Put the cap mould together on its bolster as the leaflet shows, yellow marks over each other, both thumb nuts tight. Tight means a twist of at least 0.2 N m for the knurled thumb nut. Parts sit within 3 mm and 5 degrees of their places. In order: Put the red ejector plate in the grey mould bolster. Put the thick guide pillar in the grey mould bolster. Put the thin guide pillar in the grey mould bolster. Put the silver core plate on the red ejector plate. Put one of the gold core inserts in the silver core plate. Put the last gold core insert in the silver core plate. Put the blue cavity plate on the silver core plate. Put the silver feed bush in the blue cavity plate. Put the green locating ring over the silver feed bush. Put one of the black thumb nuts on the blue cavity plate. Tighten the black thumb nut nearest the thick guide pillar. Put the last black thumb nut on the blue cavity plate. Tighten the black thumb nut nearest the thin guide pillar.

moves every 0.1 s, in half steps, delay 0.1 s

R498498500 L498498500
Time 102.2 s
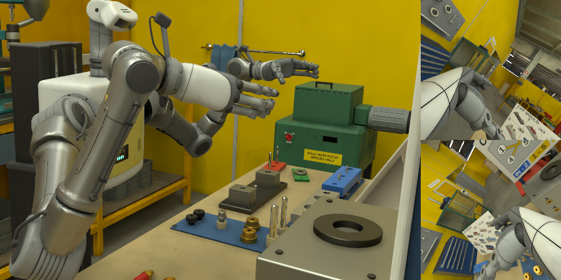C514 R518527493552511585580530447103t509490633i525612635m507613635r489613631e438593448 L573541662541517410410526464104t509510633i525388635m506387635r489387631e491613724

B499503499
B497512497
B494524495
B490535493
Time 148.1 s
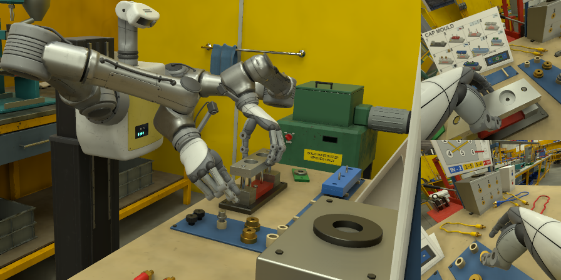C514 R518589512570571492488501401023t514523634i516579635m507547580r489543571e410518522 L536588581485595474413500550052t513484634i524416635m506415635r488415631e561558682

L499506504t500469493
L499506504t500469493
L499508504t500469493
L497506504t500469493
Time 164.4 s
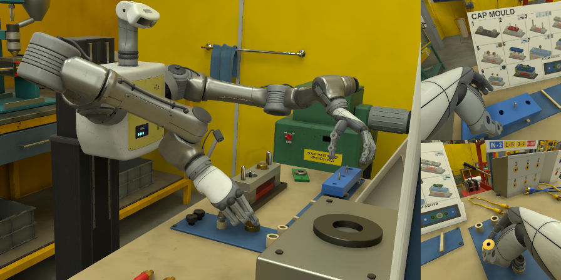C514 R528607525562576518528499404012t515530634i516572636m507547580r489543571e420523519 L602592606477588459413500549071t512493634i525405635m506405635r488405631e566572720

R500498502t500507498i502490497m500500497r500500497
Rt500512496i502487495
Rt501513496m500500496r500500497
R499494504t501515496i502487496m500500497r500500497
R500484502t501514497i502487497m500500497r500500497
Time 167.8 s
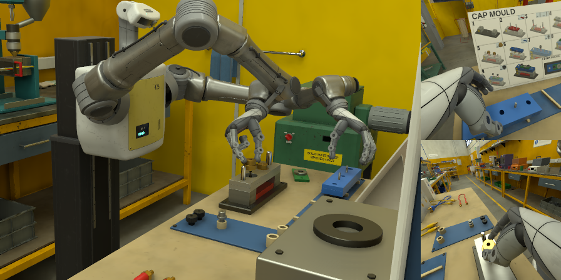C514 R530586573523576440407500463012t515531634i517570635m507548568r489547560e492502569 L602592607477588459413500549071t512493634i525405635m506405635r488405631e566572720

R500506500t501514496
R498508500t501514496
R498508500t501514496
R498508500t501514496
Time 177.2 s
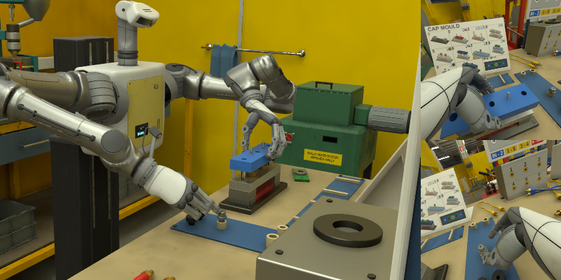C514 R505599522568562540551500414020t514525634i517576636m507547580r489543571e379534527 L536584581477588458413500549052t513484634i525416635m506415635r488415631e563564690

L499506504t501470493
L499506504t501470493
L499504504t501470493
L497504504t501470493
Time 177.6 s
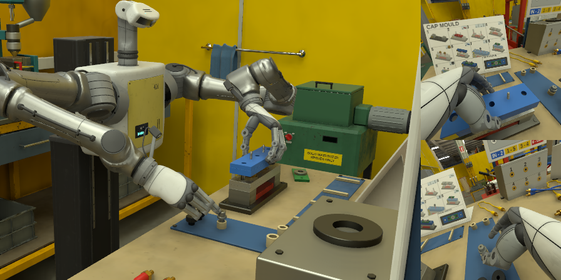C514 R505599522568562540551500414020t514525634i517576636m507547580r489543571e379534527 L536587581477588459413500549052t513484634i525416635m506415635r488415631e563566690

L497506504t501470493
L499506504t501470493
L499506504t501470493
L499504504t501470493
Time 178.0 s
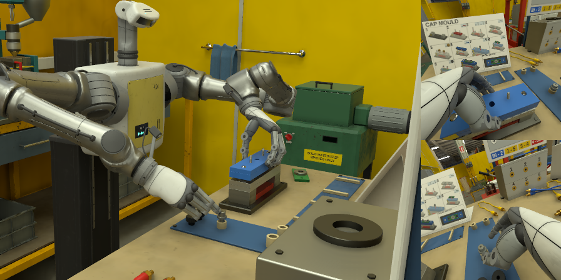C514 R505599522568562540551500414020t514525634i517576636m507547580r489543571e379534527 L536589581477588459413500549052t513484634i525416635m506415635r488415631e563567690

L497504504t501470493
Lt501470493r501504500
Lt500470493
L499496504t500470493
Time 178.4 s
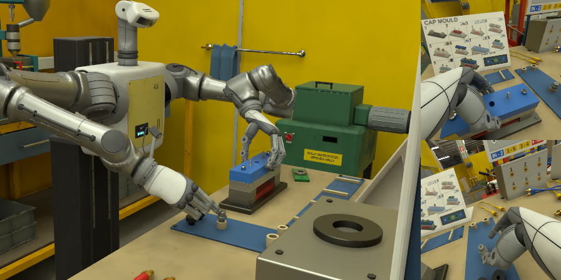C514 R505599522568562540551500414020t514525634i517576636m507547580r489543571e379534527 L535591581477588458413500549052t513484634i525416635m506415635r489415631e563568690

Lt500470493r500505499
R503500505t500502500i499496499 L499500504t500480497i500510499m500506499r500503500
R514508511t500501500i500498499 Lt500495500i500502500m500501500r500501500
R525516515502500500500t500505500i500494499m500500499r500500499 Lt500501500i500499500m500499500r500499500
R529514516t500501500i500499500m500500501r500500501
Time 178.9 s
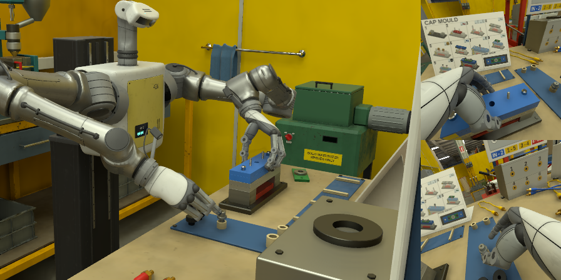C514 R506601522568561540552500414018t515526634i516574635m507547580r489543571e381534526 L535591581477588458413500549053t513484634i525415636m506415635r489415632e563568691

R524508513i500501500r500500501e548476485 Lt500501500i500499500m500499500r500499500
R511502508t500506499i500495499m500500499r500500499 L500496502m500499500r500498500
Rt500501500i500499500m500501500r500500499 L498490502t500503500i500496500m500496500r500496500
R500494502t500503500i500497500m500500499 L498472502t499507499i500493500m500493500r500493500
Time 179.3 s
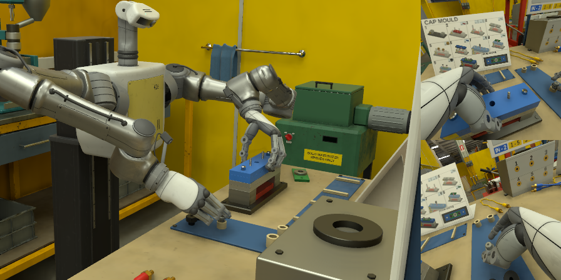C514 R511604525567561541552501414015t515529634i517572635m507547580r489543571e389529524 L536591581477588458413500549057t512487634i525413635m506413635r489413631e563568690

Rt500498501i500503501m500500501r500500501 L502458509
Ri500501501 L518454524496496501500t500503500i500497500m500497500r500497500
L537460547493492503500
L558474573491488506500t500498501e517514585
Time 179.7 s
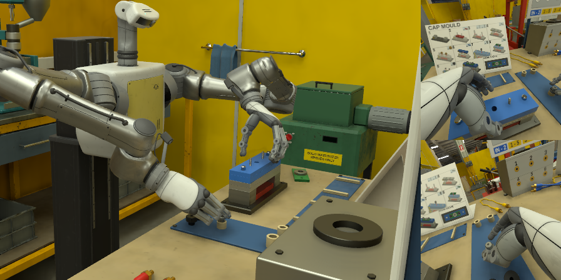C514 R511603525568561541551501414013t515530634i517572635m507547580r489543571e390529523 L537584582477587457412500548070t512493633i525407636m506407635r489407632e564564692

L571490592489486506500e514530609
L573502603487484505500t500499500e507536622
L572510605487484505500
L568516604487484505500
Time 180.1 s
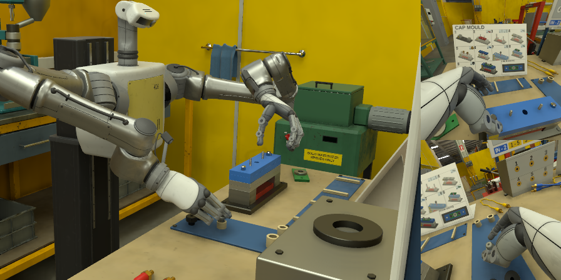C514 R511603525568561541551501414014t515529634i517572636m507547580r489543571e390529523 L551581600479583448408501539068t512491634i525407636m506407635r489407632e566569714

L566518604487484505500
L564522607487486505500
L558524606489486504500
L550524596489486504500
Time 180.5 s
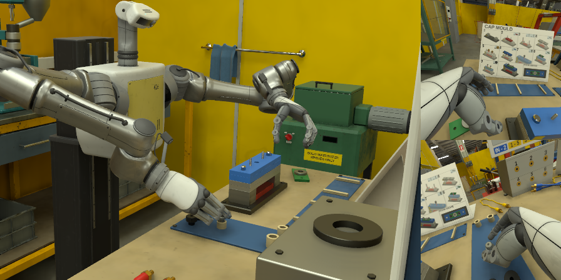C514 R511603525568561541551501414014t515529634i517572636m507547580r489543571e389529524 L565585621482576438404501528068t512491634i525407636m506407635r489407632e562575742

L541522580491488502500
L529522559494492501500e466516565
L519518539496496501500e476516538
hold
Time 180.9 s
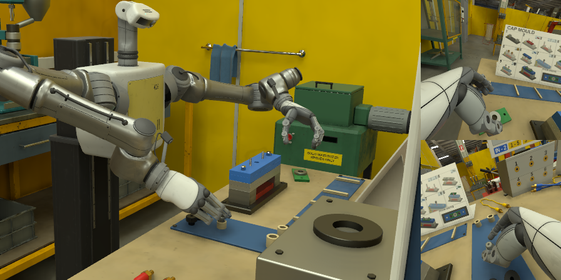C514 R511603525568561541551501414014t515529634i517572636m507547580r489543571e389530524 L574589638486572432402501520068t512491634i525407636m506407635r489407632e553578762

hold
hold
L498498502
Rt501503500i500496500
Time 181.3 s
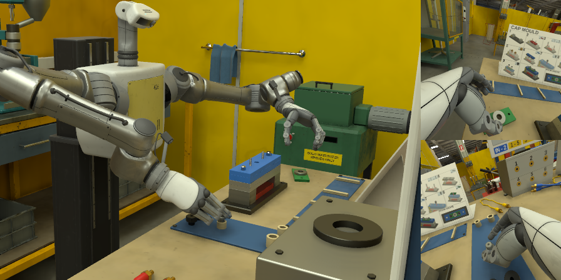C514 R511603525568561541551501414014t515529634i517572636m507547580r489543571e389530523 L575591640486571431402500520068t512491634i525407636m506407635r489407632e551579764

R498498502t501506500i500494500
Ri500493500
R498500502t501505500i500493500
Rt501505500i501493500
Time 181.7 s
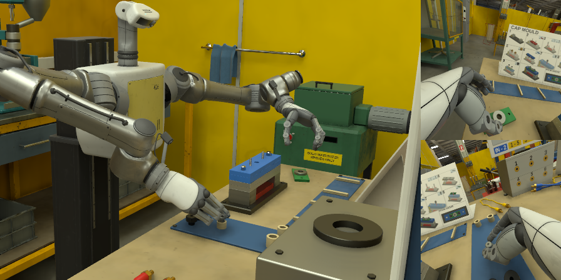C514 R511603525568561541551500414006t516534634i517566636m507547580r489543571e389530523 L575591640486571431402500520068t512491634i525407636m506407635r489407632e551579764

Rt500501500i500497499
Rt500506498i501493497m500500499r500500499
Rt501512496i502488495m500500496r500500497
Rt502516495i503485495
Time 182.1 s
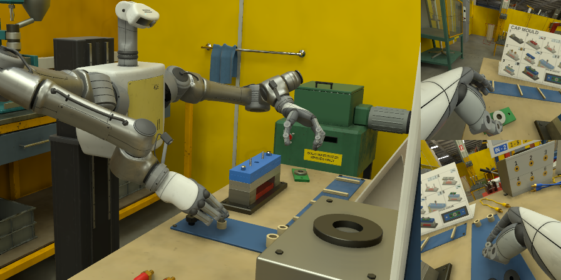C514 R511604525568561541551501414004t516535635i517563636m507547580r489544571e390529523 L575591640486571431402500520068t512491634i525407636m506407635r489407632e551579764

Rt501515495r500500497
R498494502t501515495i502486495m500500497r500500497
R498486502t501514495m500500497r500500497
R500474502t501514496m500500497r500500497
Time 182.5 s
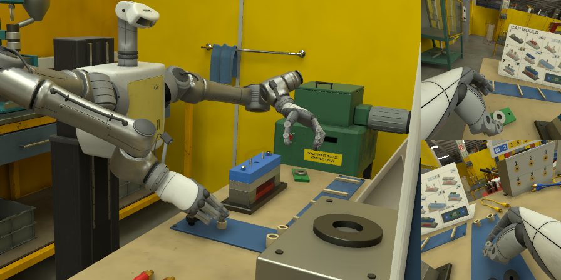C514 R511604525568561541551501414002t516536634i518563636m507547576r489544567e389530524 L575591640486571431402500520068t512491634i525407636m506407635r489407632e551579764

R500466502t501514496m500500497r500501497
R501460506500498500500t501514496m500500497r500501497
R512448523500490500500t501515495m500500497r500501497
R526438542500480500500t501515495m500500497
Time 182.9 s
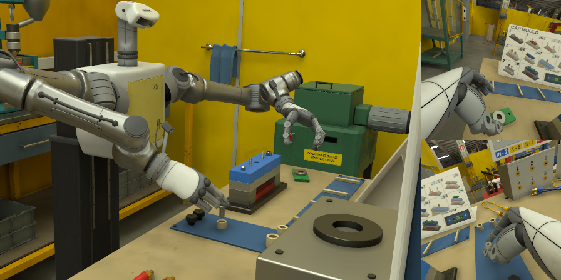C514 R511596526567562541552501415003t516536634i517562635m507548572r489545563e386531525 L575591640486571431402500520068t512491634i525407636m506407635r489407632e551579764

R540430561500472498500t501515495m500500497r500501498
R548426575500466498500t501514495m500501498
R552428586500462498500t501514496m500501498r500501499
R552432594501458496500t501514495r500501499
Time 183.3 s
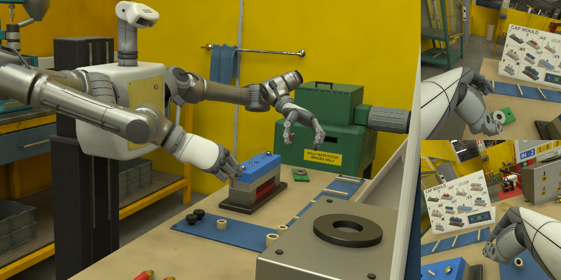C514 R519582539556562554569501427003t516536634i517562635m507548568r489546561e389529524 L575591640486571431402500520068t512491634i525407636m506407635r489407632e551579764

R550440602501456496500t501515495
R549448608500456498500t501515495
R548460614500456498500t501514496e584508477
R544480613502456498500e591526474
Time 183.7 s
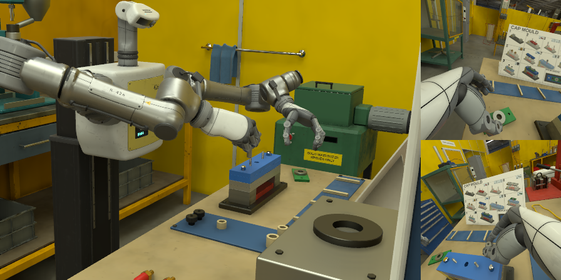C514 R529570560537562569588500452003t516536634i517562635m507549568r489546560e402526521 L575591640486571431402500520068t512491634i525407636m506407635r489407632e551579764

R536514595502464498500t501514496e585544475
R524540572502472498500t501515495e572550480
R512548543502484498500t501515495e546548485 L498498502
R502540519t501515495e523544488
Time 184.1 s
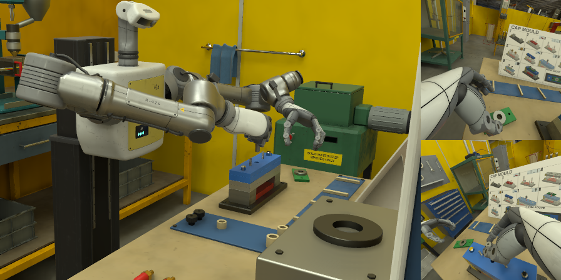C514 R535573577521562576596500473003t516536634i517562635m507549568r489546560e419532516 L575591640486571431402500520068t512491634i525407636m506407635r489407632e551579764

R498524508t501515495e508528491
Rt501514496e507510497
hold
Rt501514495
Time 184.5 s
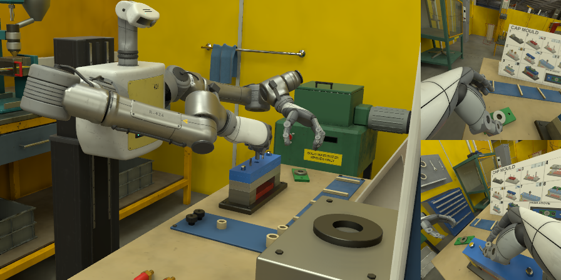C514 R536579580520561577597500475003t516536634i517562635m507549568r489546560e421538515 L575591640486571431402500520068t512491634i525407636m506407635r489407632e551578764

Rt501515495
hold
R496498499t501515496
Rt501514496
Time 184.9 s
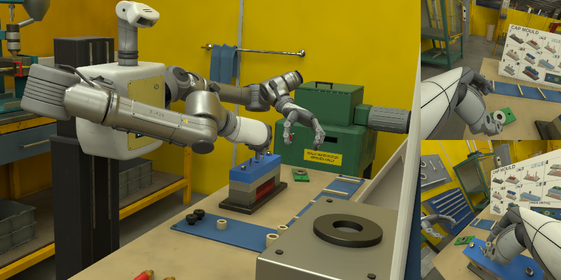C514 R536579580519561577597500475003t516536634i517562635m507549568r489546560e421538515 L575591640486571431402500520068t512491634i525407636m506407635r489407632e551578764

Rt501515495
Rt501515495
hold
Rt501514496
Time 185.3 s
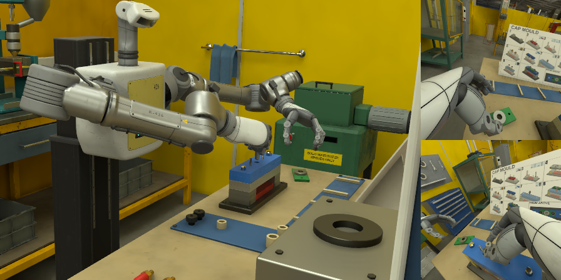C514 R535579579519561577597500475003t516536634i517563635m507549568r489546560e421538515 L575591640486571431402500520068t512491634i525407636m506407635r489407632e551578764

R500502502
R499506504499500504500
R499508504t501515495
R500508502
R498510502e507516497
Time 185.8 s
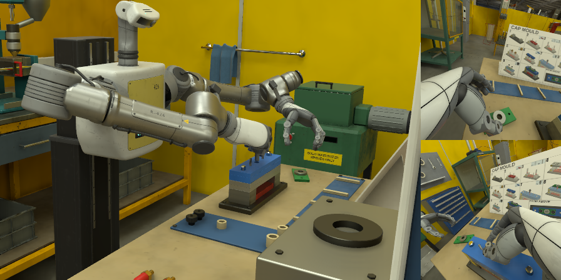C514 R536580580518562576597502475003t516536634i517562635m507549568r489546560e422537515 L575591640486571431402500520068t512491634i525407636m506407635r489407632e551578764

R498510502e507516497
R498510502t501514495e505516497
R500510502
R500510502t501514495
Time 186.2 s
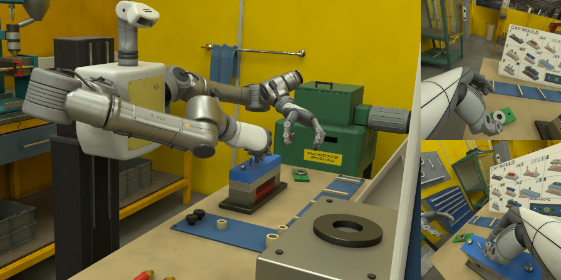C514 R535583580518562576597502475003t516536634i517563635m507549568r489546560e422540515 L575591640486571431402500520068t512491634i525407636m506407635r489407632e551579764

R498510502t501515496
R498510502
R498508502
R498508500
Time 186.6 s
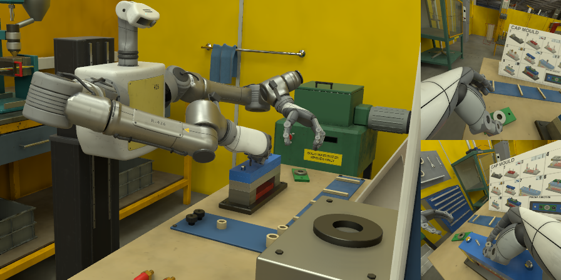C514 R535585580518562576597502475003t516536634i517563635m507549568r489546560e422542514 L575591640486571431402500520068t512491634i525407636m506407635r489407632e551579764

R498508500e508514500
R500506502e505514497
hold
hold
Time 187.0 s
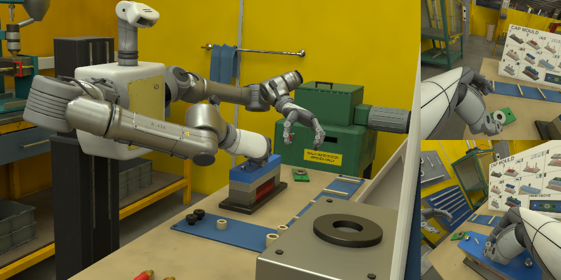C514 R536587580518562576597502475003t516536634i517562635m507549568r489546560e423543514 L575591640486571431402500520068t512491634i525407636m506407635r489407632e551578764

hold
Li500499500m500502500
R498500502 Lt499505501i497494501m499517494r499508499
Lt498512501i494487501m499533478r499534485
Lt497516499i493485499m500541455r499545464
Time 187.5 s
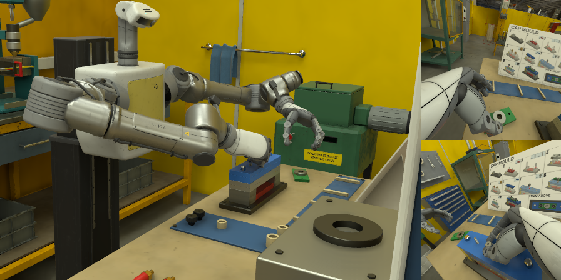C514 R536587580519562576597502475003t516536634i517562635m507549568r489546560e422544514 L575591640486571431402500520068t511494635i523403636m506417632r488412631e551578764

Lt498514498i494488497m501528454r501539450
Lt499508498r501518459
hold
Lm500501496r501501492
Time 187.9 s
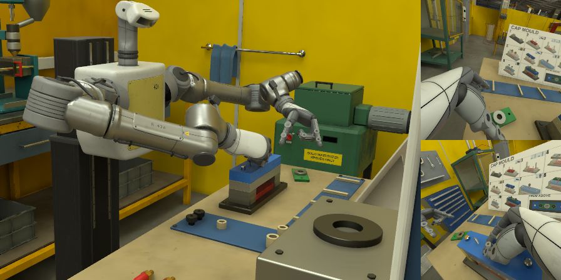C514 R536587580519562576597502475003t516536634i517562635m507549568r489546560e422544514 L575591640486571431402500520071t509510633i516393636m507453583r489458578e551578764

Rt502514496i502487496 Lt500499500i500497499m500500498r500499495
Rt501507498i501494498 L498508498500496500500t501494501i500501500
R500502502t500499500i500500499 L497524493504492499500t502490501i500504500
Ri500501500e506510499 L497542487508490500500t502489501i500507500
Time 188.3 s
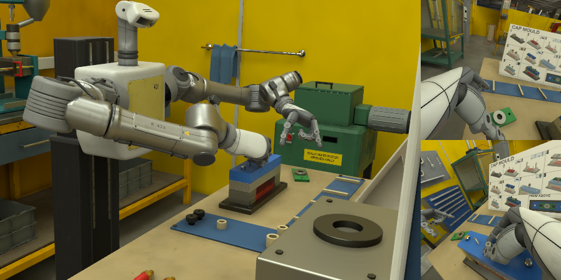C514 R535587580519562576597502475004t516536634i517563636m507549568r489546560e422544514 L575592640488571431402500518066t509506634i516395636m507453580r489457572e551579764

L497556483511486498500t502489500i500504498
R498492502t500499500i500501500 L497554485509486498500t502490500i500503498
R498480502i500501500 L496540491506490499500t502490500i500504499
R491468492494500501500t499495500i499506500m500500501r500499501 L496524497504494499500t502490500i500507500
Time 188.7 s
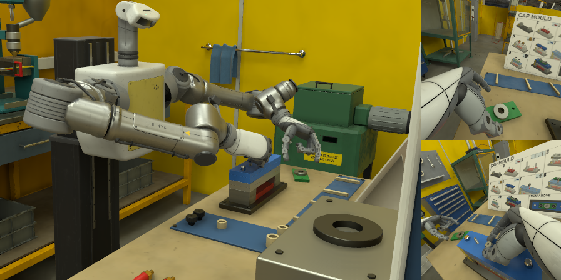C514 R536587580518562576597502475006t516534634i517564636m507549567r489546560e423544514 L575602637494575434401500510051t511494634i516402636m507453580r489457572e553584758

R481460474485502503500t499495500i499507500m500499505r500498505 Lt501497500i500510500
R465466450476506507500t499497500r500499507 Lt501497500i500510500
R448482426465510511500m500499508r500500507 Lt501498500i500504500
R437498409456512513500m500500505r500499506 Li500504500
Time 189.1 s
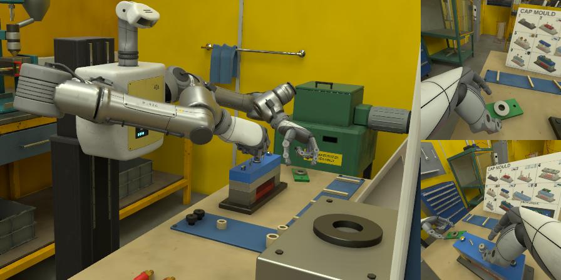C514 R531580571518572567596502472014t515529634i516571635m507547572r489545566e417537515 L575605636495576436400500507037t513486634i516413636m507453580r489457572e554586757

R432510406454512515500m499501504 Li500502500
R427520409454514517500m499500502r500499503 Lt500499500
R424526413453514519500m500500502 Li500503500
R424530415455512519500m500500502 Lt500491499i500511499m500500498r500500498
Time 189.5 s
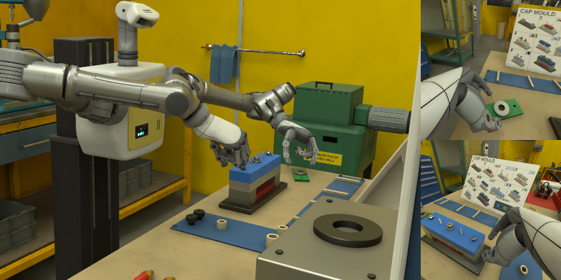C514 R516584551516591539593500462014t515529634i516572635m507547577r489544571e402530519 L575605636496576436400500507034t513484634i517416636m507453580r489457572e554586757

R423538419457512520500m500500502 Lt500499500i500499500m500501500r501500500
R427542430461510521500m500500502 Lm500500501
R432544441465508519500m500500502 Li500494500m500500501r500500501
R450542457472508515500
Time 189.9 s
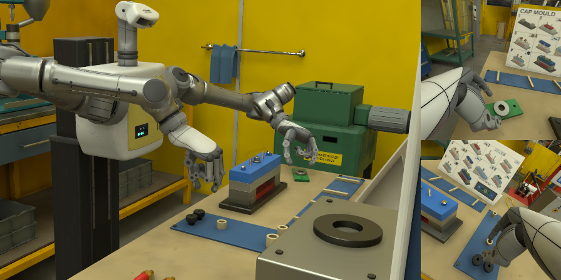C514 R501593533506599511589500454014t515529634i516572635m507547579r489544571e391529523 L575605636496576436400500507031t513482634i516416636m507453580r490457571e554586756

R466538475482504509500
R482526488491502506500
R493512496
hold
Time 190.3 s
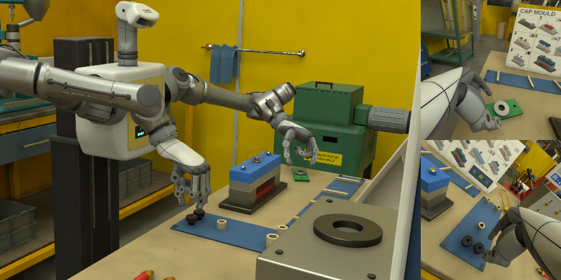C514 R494600527500600500588500452014t515529634i516572635m507547580r489544571e388529524 L575605636496576436400500507032t513483634i517416635m507453580r489457572e554586756

hold
hold
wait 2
R501498504
hold
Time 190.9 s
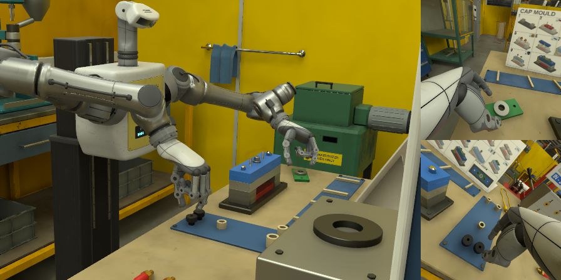C514 R494600527500600500588500452014t515529634i516572635m507547580r489544571e388529524 L575605636496576436400500507032t513483634i517416635m507453580r489457572e554586756

hold
L498502500
L498510489
L497518477
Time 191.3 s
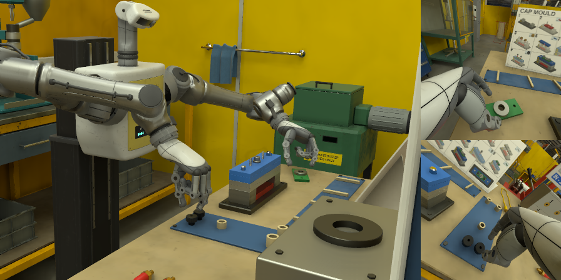C514 R495600527500600500588500452014t515529634i516572635m507547580r489544571e389529524 L575606636496576436400501507032t513483634i517416635m507453580r489457572e554586756

L495520473
L497518477
L497510487500500500500
hold
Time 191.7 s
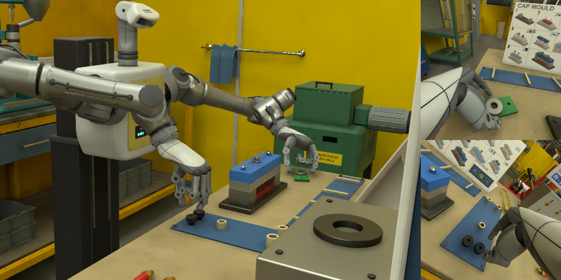C514 R495600527500600500588500452014t515529634i516572635m507547580r489544571e389529524 L575610630495576436400500507032t513483634i517416635m507453580r489457572e555589751

L498498502
hold
Lt501497500i500501500
Lt501494500i500505500
L500500502t502491500i500508500
L500502502t502489500i500511500
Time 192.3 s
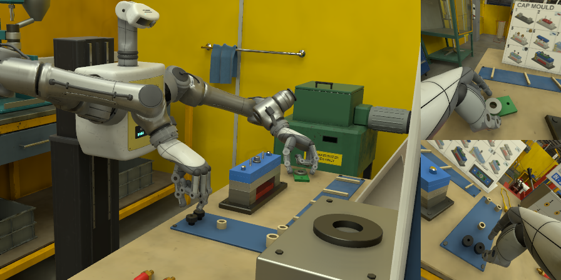C514 R495600527500600500588500452014t515529634i516572635m507547580r489544571e389529524 L575610630495577436400500507029t513480634i517417635m507453580r489457572e555590750

Lt500501500
Lt500498499i500503499m500500499r500500499
Lt500491498i501508498m500500497r500500497
Lt501483496i502513496m500500496
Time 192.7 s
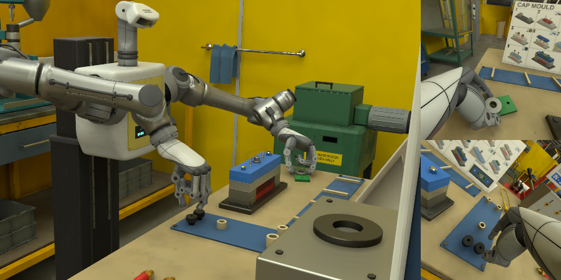C514 R495600527500600500588500452014t515529634i516572635m507547580r489544571e389529524 L575611630495577436400500507022t514477634i517424635m507453580r489457571e555590750

Lt501484497r500500497
Lt501483496i501515496m500500497r500500497
L500498502t501483497m500500497r500500497
L500488502t501483497m500500497r500500497
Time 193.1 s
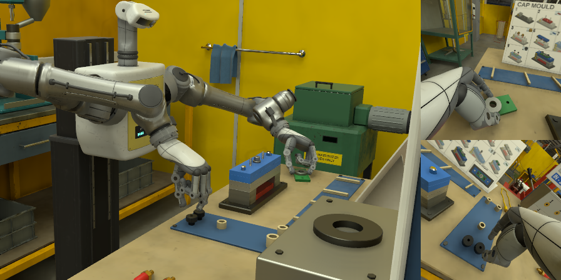C514 R495600527500600500588500452014t515529634i516572635m507547580r489544571e389529524 L575611630495577436400500507020t514475634i517424635m507453575r489457567e555590750

L498474502t501483497i502515497m500500497r500499497
L495450497t501484496m500500497r500499497
L492430490500502500500t501484496m500500497r500499497
L479410471500508500500t501484496m500500497r500499497
